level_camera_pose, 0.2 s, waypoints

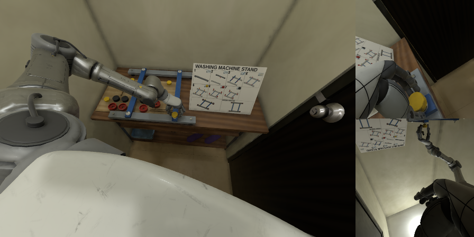R 281 526 -152, 49 -82 28, -60 -9 80, 104, tips 9 -10 133, 25 112 135, 7 113 135, -11 113 131. L -17 635 422, -1 100 -4, -100 0 5, 38, tips 14 -24 134, 26 -78 136, 7 -78 135, -11 -43 71. Base. Camera 718, 0 85 53, 100 0 0
R570632212549418528440491580104t500500500i500500500m500500500r500500500 L496659356499600496400500505038t500500500i500500500m500500500r500500500 B500500500

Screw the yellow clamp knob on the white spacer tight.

L495659355500600498403500475038
